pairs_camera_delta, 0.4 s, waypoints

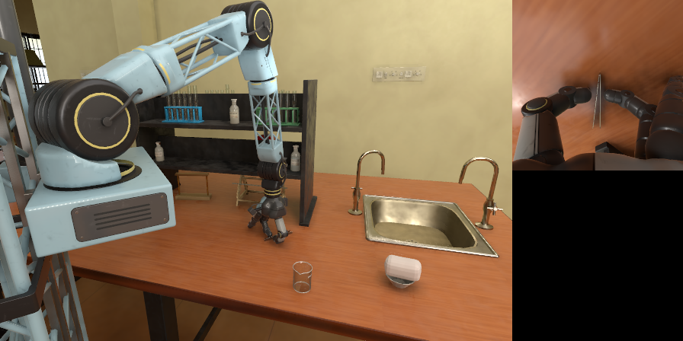R 63 258 1137, 2 96 29, -50 -24 83, 18, tips 0 -22 158, 30 121 160, 0 20 160, -30 123 159. Camera 583, -2 -96 -29

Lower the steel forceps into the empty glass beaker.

position x=+0 y=+3 z=+1 rotation rx=+0.0 ry=-0.1 rz=+0.0 grip=-9 thumb thumb_x=+0 thumb_y=+4 thumb_z=+0 index index_x=+0 index_y=+3 index_z=-3 middle middle_x=+0 middle_y=-6 middle_z=+0 ring ring_x=+0 ring_y=+2 ring_z=-1
